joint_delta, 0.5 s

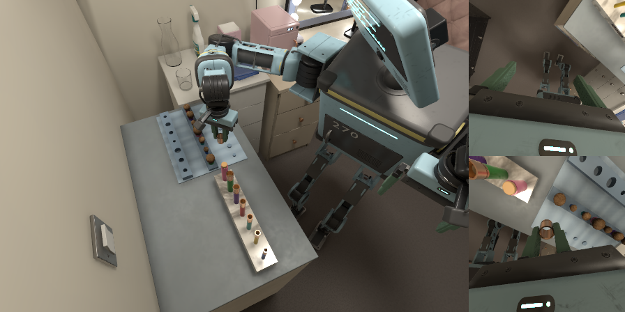R joints 113 72 -75 120 97 -103 30, 405 -352 173, -1 0 -100, 33 -94 0, 25. L joints 147 43 -83 114 125 -106 78, 362 180 342, 0 0 -100, 0 -100 0, 110. Torso joints 430. Base. Camera 758 58 818, -41 -40 -82, -69 73 -1

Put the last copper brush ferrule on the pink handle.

R499344498411475494564476 L500500500500501500501500 B500500500
